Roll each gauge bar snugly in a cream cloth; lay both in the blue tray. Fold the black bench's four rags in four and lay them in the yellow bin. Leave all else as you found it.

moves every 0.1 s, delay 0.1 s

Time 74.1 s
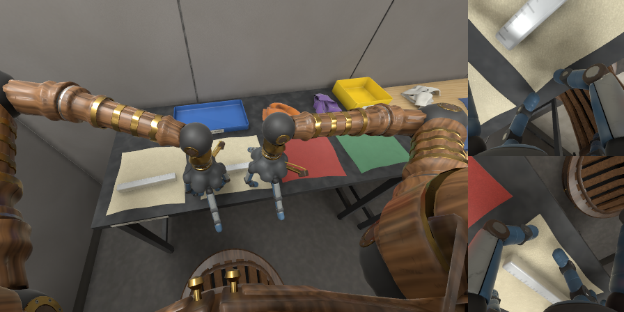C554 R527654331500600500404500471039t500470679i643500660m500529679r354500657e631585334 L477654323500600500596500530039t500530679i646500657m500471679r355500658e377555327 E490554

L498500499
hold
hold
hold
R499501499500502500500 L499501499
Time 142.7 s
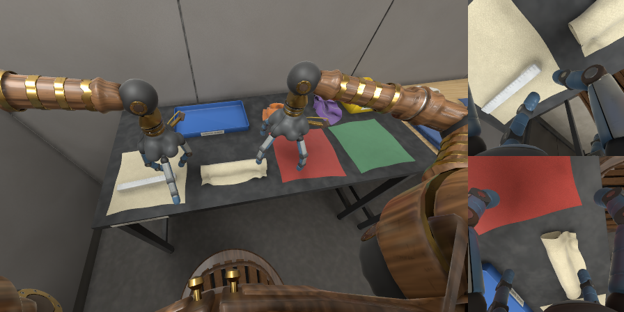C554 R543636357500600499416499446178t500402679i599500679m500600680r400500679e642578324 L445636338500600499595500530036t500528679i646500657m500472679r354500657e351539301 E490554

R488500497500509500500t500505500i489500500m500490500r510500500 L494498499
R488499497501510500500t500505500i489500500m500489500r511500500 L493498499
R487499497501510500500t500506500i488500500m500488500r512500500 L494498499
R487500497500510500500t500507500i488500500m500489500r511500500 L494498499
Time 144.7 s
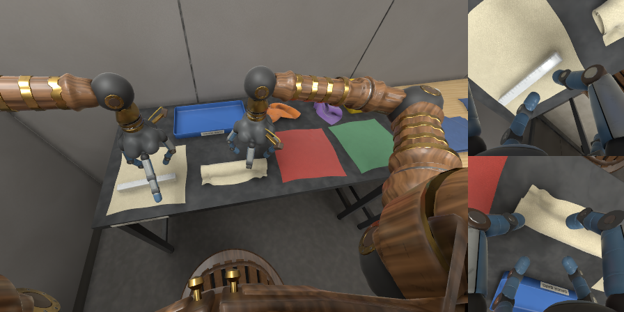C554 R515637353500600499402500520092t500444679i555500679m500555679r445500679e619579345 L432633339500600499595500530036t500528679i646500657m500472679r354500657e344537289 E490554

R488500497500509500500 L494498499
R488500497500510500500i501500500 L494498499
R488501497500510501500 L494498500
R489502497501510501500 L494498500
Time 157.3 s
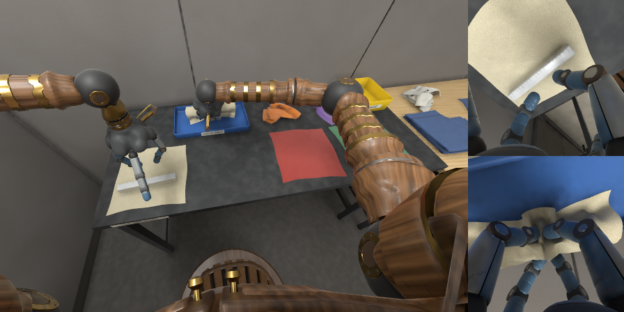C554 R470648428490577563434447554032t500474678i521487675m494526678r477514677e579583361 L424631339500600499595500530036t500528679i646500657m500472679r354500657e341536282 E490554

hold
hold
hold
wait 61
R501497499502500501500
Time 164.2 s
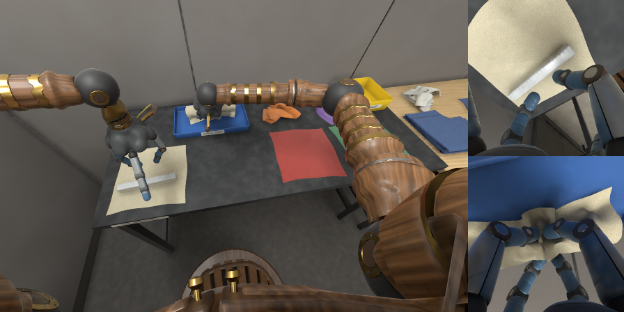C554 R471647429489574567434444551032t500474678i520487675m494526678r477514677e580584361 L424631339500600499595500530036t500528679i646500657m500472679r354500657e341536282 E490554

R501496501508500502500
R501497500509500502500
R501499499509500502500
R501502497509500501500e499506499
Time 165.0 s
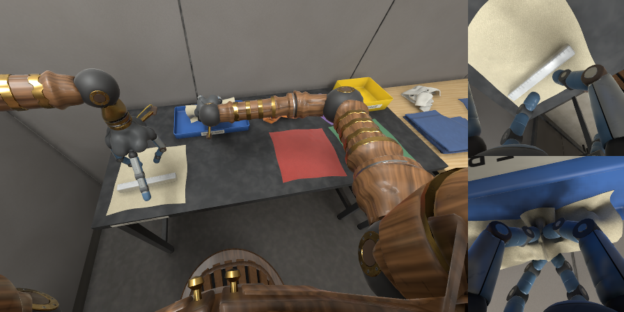C554 R470648429486557581437432537032t500474678i521487675m495525678r478514676e582589359 L424631339500600499595500530036t500528679i646500657m500472679r354500657e341536282 E490554

R503500493498500500500
R502500492497500499500
R502500492495500499500
R502499493494500499500
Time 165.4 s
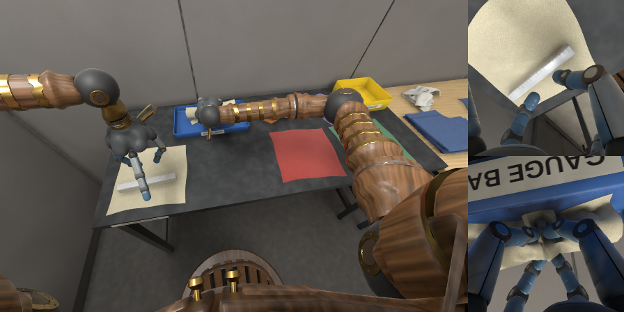C554 R471649426487559580436433539032t500474678i520487675m495525678r478514676e583590359 L424631339500600499595500530036t500528679i646500657m500472679r354500657e341536282 E490554

R502499493493500499500
R502499493494500500500
R502499494495500500500
R502499496496500499500
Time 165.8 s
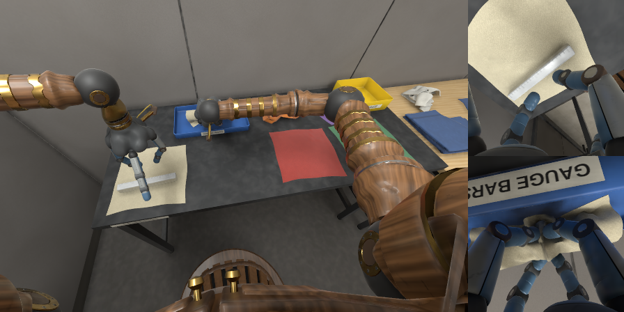C554 R471650423487567573435439545032t500474679i520487675m495525678r478514676e583589359 L424631339500600499595500530036t500528679i646500657m500472679r354500657e341536282 E490554

R501498497e498497501
R501498498499500500500e498497501
Re499500500
hold
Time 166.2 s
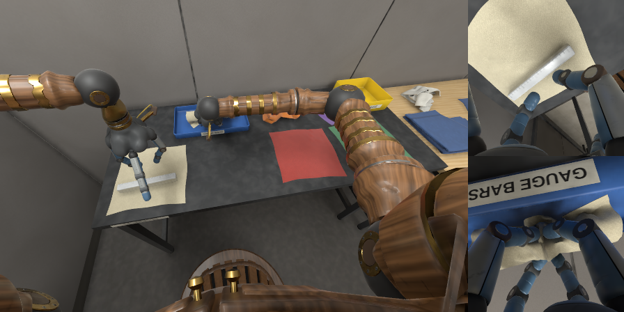C554 R471650422488570571435441548032t500474679i520487675m495525678r478514676e583588360 L424631339500600499595500530036t500528679i646500657m500472679r354500657e341536282 E490554

hold
hold
hold
R501498498
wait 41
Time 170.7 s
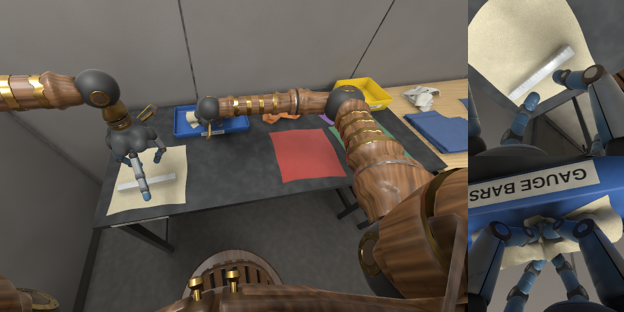C554 R471651422488570570435441548032t500474679i520487675m495525678r478514676e583588359 L424631339500600499595500530036t500528679i646500657m500472679r354500657e341536282 E490554

hold
hold
hold
hold
hold
Rt500519490
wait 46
R502497497
R502496495
R502496493
R502495491
R503495489499500500500e500496501
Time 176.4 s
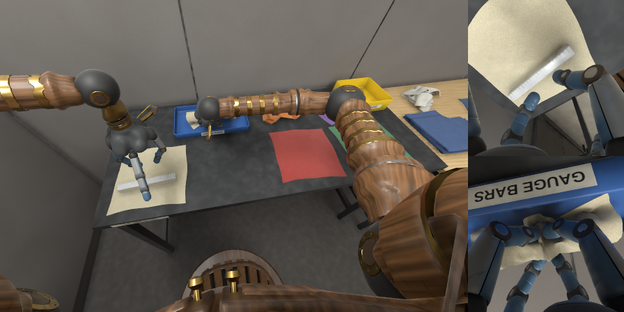C554 R472650420488570570435441548032t500474679i520487675m495525678r478514676e583588359 L424631339500600499595500530036t500528679i646500657m500472679r354500657e341536282 E490554

R503495489
R503494489
R502494489
R502495489499500500500
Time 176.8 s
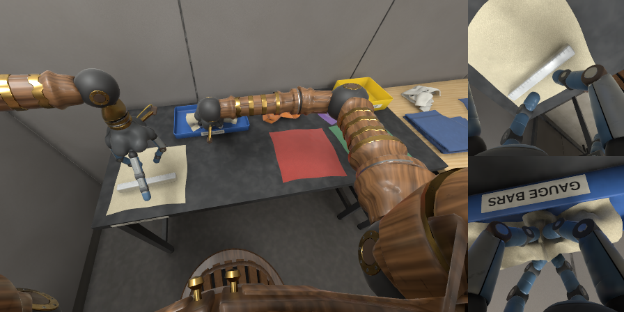C554 R473648416488571570435442548032t500474679i520487675m495525678r478514676e584587359 L424631339500600499595500530036t500528679i646500657m500472679r354500657e341536282 E490554

R503495489
R503495489499500500500
R503495489498500500500
R503495489
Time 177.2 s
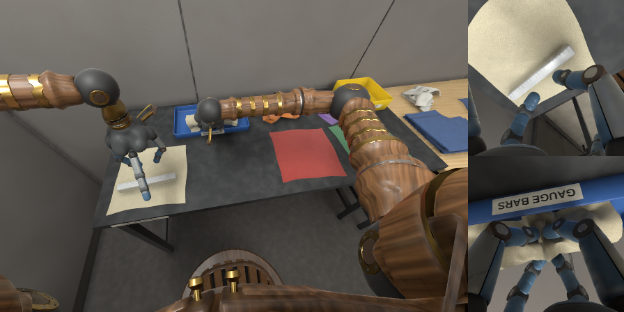C554 R473647411488572569434442549032t500474679i520487675m495525678r478514676e585586359 L424631339500600499595500530036t500528679i646500657m500472679r354500657e341536282 E490554

R503496489499501500500e501498500
R503497489e500496501
R502497488499500500500e500500500
R502497488e502503499
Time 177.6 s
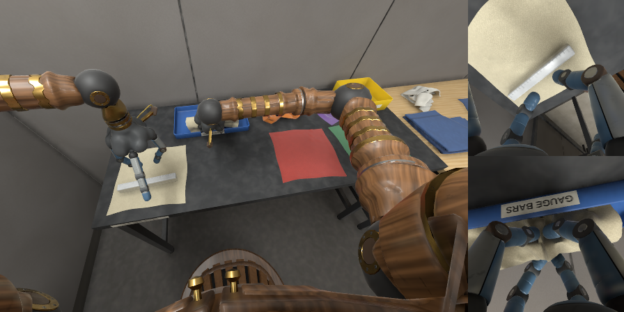C554 R474646407489573567435444551032t500474679i520487675m495525678r478514676e586586359 L424631339500600499595500530036t500528679i646500657m500472679r354500657e341536282 E490554

R503497489e500499500
R503498488e501500500
R503498488499500500500
R503498490
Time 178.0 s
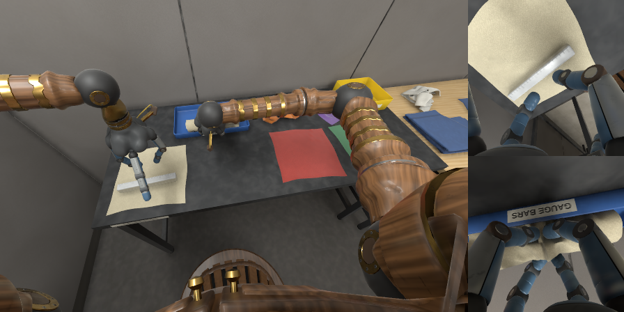C554 R475646402489574567434444551032t500474679i520487675m495525678r478514676e586586359 L424631339500600499595500530036t500528679i646500657m500472679r354500657e341536282 E490554

R502498492
R502498494
R501498495
hold
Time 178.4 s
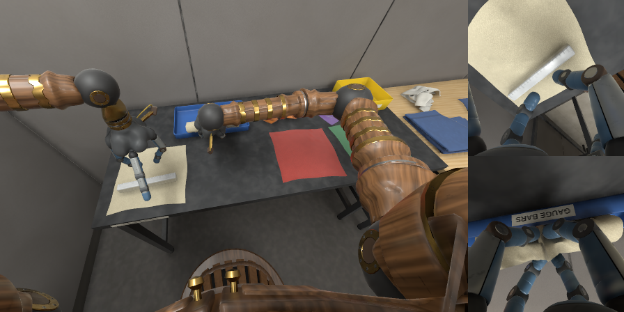C554 R475646399489574566434445551032t500474679i520487675m495525678r478514676e587587359 L424631339500600499595500530036t500528679i646500657m500472679r354500657e341536282 E490554

R501498498
hold
hold
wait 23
R501498498498500500500
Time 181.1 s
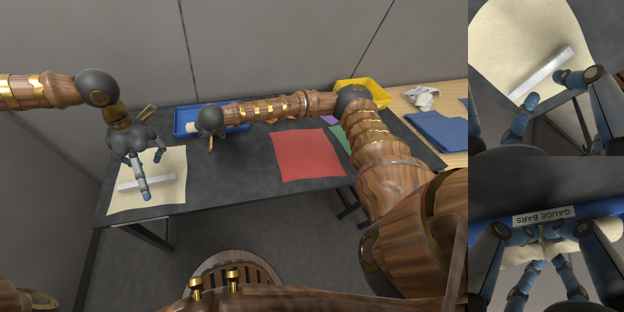C554 R475646398489575566434445552032t500474679i520487675m495525678r478514676e587587359 L424631339500600499595500530036t500528679i646500657m500472679r354500657e341536282 E490554

R501498498495500499500
R501498498492500499500
R501498497490500499500
R502498497488500498500m506475486e496494502
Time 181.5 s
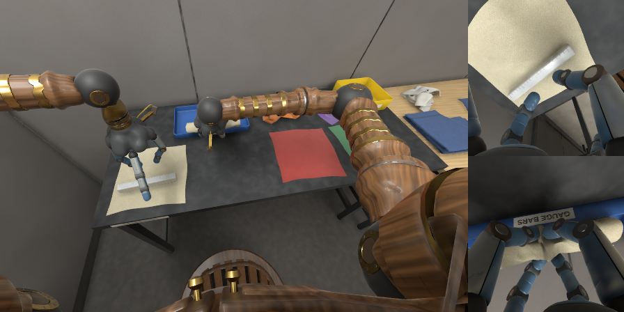C554 R475646398490582557434452558032t500474679i520487675m494525678r478514676e586586359 L424631339500600499595500530036t500528679i646500657m500472679r354500657e341536282 E490554

R502499497488499498500
R501498498488499498500
R501498498487500498500
R501498498488500498500
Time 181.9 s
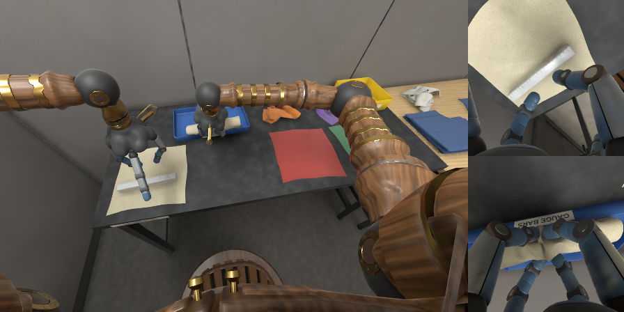C554 R476647397493591540432466565032t500474679i520487675m494526678r478514676e585584360 L424631339500600499595500530036t500528679i646500657m500472679r354500657e341536282 E490554

R501498499491500498500
R500497504500500500500
R499496508509500502500e502497500
R500496510513500502500e503496500
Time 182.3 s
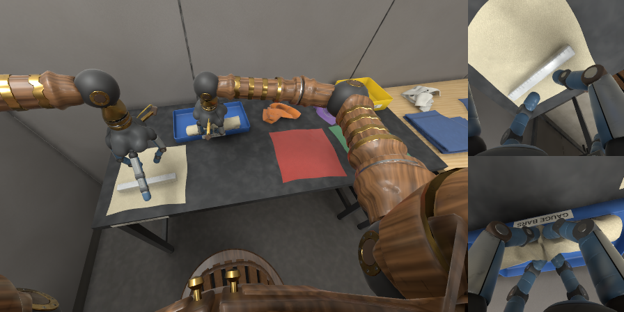C554 R475647398494593536432470567032t500474679i520487675m494525678r478514676e583584360 L424631339500600499595500530036t500528679i646500657m500472679r354500657e341536282 E490554

R499496511513500502500
R498497512512500503500
R499497512512500503500
R499497512510500502500
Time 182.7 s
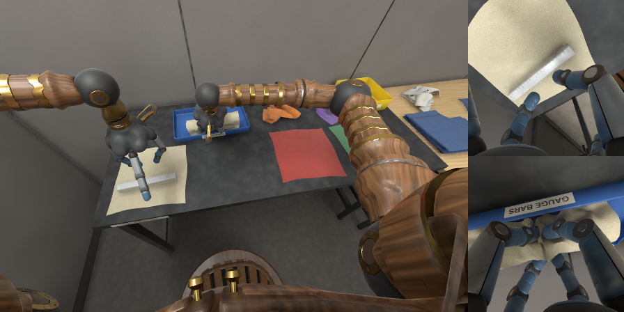C554 R474646404491584553433456560032t500474679i520487675m494525678r478514676e585584360 L424631339500600499595500530036t500528679i646500657m500472679r354500657e341536282 E490554

R499498513507500501500
R499498513506500501500
R498499513506500502500e499501500
R498499513506500502500e499501500
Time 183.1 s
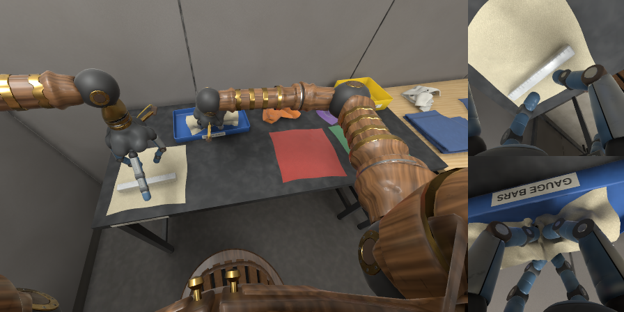C554 R473646411490578562434448554032t500474679i520486675m494525678r478514676e585585360 L424631339500600499595500530036t500528679i646500657m500472679r354500657e341536282 E490554

R499498513506500501500e498502500
R499499512506500501500e498503500
R499499512506500501500e498503500
R499499513505500501500e497503500
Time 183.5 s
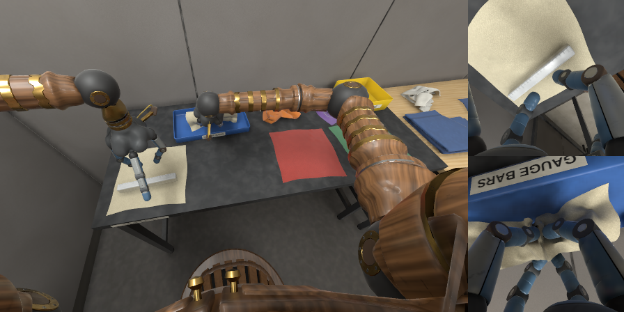C554 R472646417489572568435443550032t500474679i520486675m495525678r478514676e584585360 L424631339500600499595500530036t500528679i646500657m500472679r354500657e341536282 E490554

R498499513504500501500e498503500
R498499513503499501500e497503500
R499499513502500501500e496500501
R500499511502500501500
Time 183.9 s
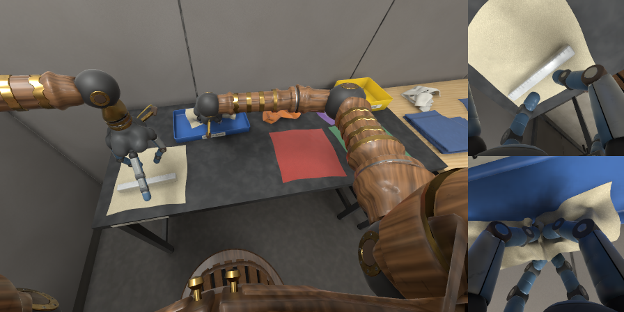C554 R471647424488569572435440547032t500474679i520486675m495525678r478514676e583587360 L424631339500600499595500530036t500528679i646500657m500472679r354500657e341536282 E490554

R500499508
R500499506
R500498503501500501500
R501498501
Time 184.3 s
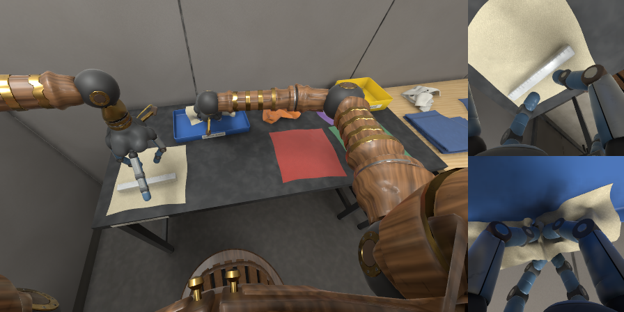C554 R470647428488568572435439546032t500474679i520486675m495525678r478514676e582586360 L424631339500600499595500530036t500528679i646500657m500472679r354500657e341536282 E490554

hold
R501498499
hold
hold
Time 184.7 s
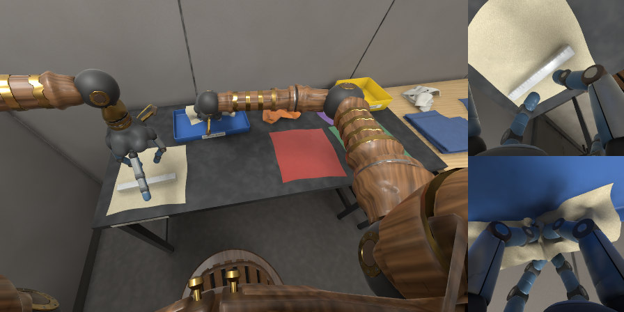C554 R470647428488568573435439546032t500474679i520486675m495525678r478514676e582587360 L424631339500600499595500530036t500528679i646500657m500472679r354500657e341536282 E490554

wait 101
R501497499502500500500
R501495499503500501500
R501494499504500501500
R501493500505500501500
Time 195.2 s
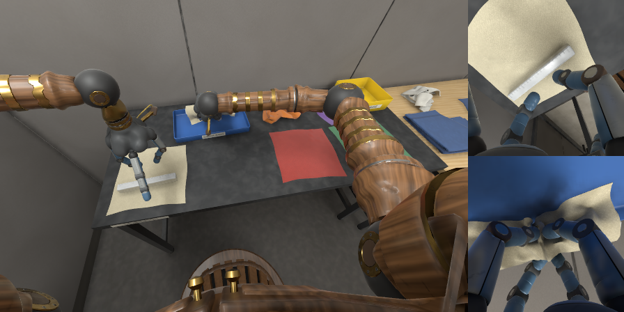C554 R470646428487565575436437544032t500474679i520486675m495525678r478514676e582587360 L424631339500600499595500530036t500528679i646500657m500472679r354500657e341536282 E490554

R501492500506500501500
R501492500507500501500
R501492500507500502500
R501492501507500502500
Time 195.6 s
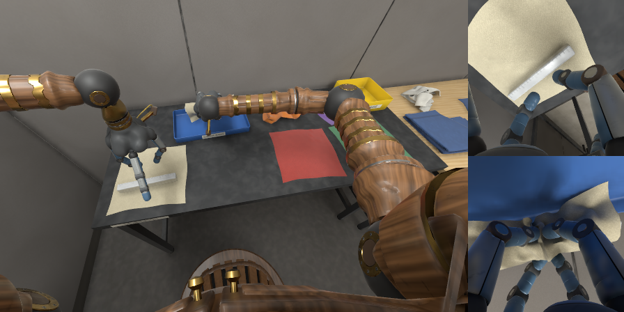C554 R470643429487558580436433538032t500474679i520486675m495525678r478514676e583588359 L424631339500600499595500530036t500528679i646500657m500472679r354500657e341536282 E490554

R501492500506500501500e498498501
R500493500505500501500e498498501
R500495500504500501500
R501496499
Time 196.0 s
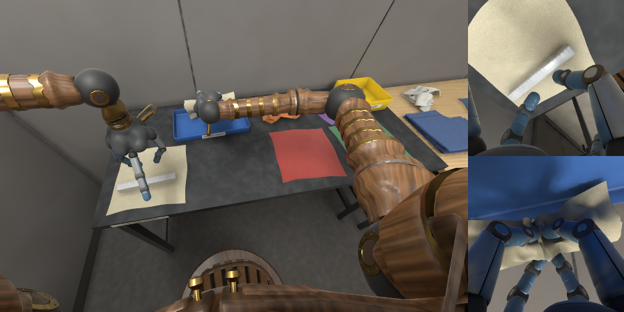C554 R470641430486551585437429533032t500474679i520486675m495525678r478514676e583588360 L424631339500600499595500530036t500528679i646500657m500472679r354500657e341536282 E490554

R502497499
hold
hold
hold
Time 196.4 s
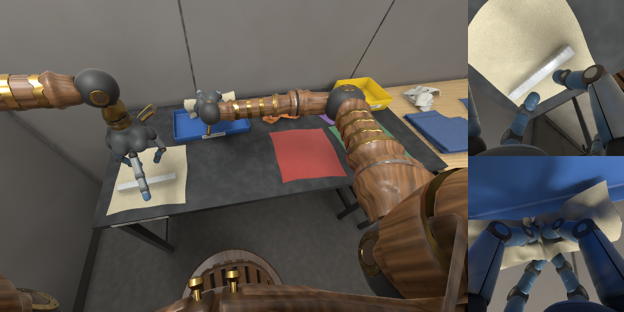C554 R470640430486551585438429532032t500474679i520486675m495525678r478514676e583588359 L424631339500600499595500530036t500528679i646500657m500472679r354500657e341536282 E490554

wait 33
R501499497
R501500496
R502501496499500500500
R502502495
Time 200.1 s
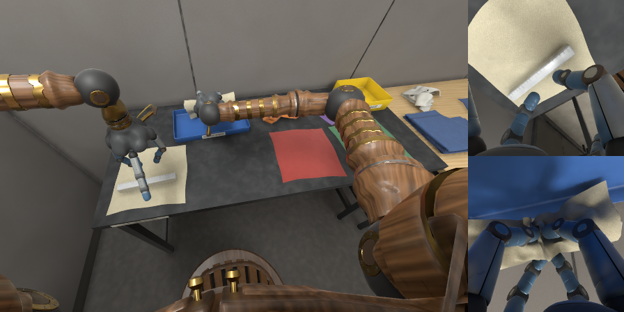C554 R470641430486551585437429532032t500474679i520486675m495525678r478514676e583588359 L424631339500600499595500530036t500528679i646500657m500472679r354500657e341536282 E490554

R502502494498500500500
R502502493498500500500
R502502493498500500500
R502503493497500500500
